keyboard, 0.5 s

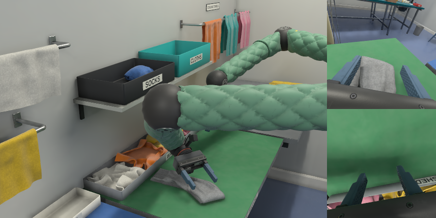R 200 581 1366, -8 100 5, -48 0 -88, 60. L 129 632 997, 44 34 -83, -88 0 -47, 79. Base. Camera 684, 0 34 94, 100 1 0

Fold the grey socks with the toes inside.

L> a1 s2
